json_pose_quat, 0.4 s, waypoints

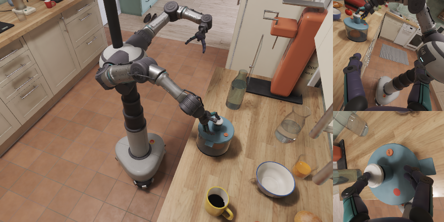R 533 -229 156, 58 27 -77, -18 -88 -44, 55, tips 0 -36 95, 8 30 97, -8 31 97. L 331 165 254, -6 -93 -35, -96 -4 28, 83, tips 0 50 96, 8 -49 97, -8 -49 97. Camera 551 -810 838, -25 63 -73, 93 36 -1
{"right": {"position": [0.533, -0.229, 0.156], "rotation": [0.192, -0.927, 0.153, -0.283], "gripper": 0.055, "thumb": [0.000, -0.036, 0.095], "index": [0.008, 0.030, 0.097], "middle": [-0.008, 0.031, 0.097]}, "left": {"position": [0.331, 0.165, 0.254], "rotation": [0.469, 0.646, -0.510, 0.321], "gripper": 0.083, "thumb": [0.000, 0.050, 0.096], "index": [0.008, -0.049, 0.097], "middle": [-0.008, -0.049, 0.097]}}

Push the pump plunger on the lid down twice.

{"right": {"position": [0.534, -0.227, 0.160], "rotation": [0.185, -0.930, 0.150, -0.278], "gripper": 0.038, "thumb": [0.000, -0.026, 0.096]}, "left": {"position": [0.332, 0.166, 0.254], "rotation": [0.469, 0.646, -0.510, 0.320]}}
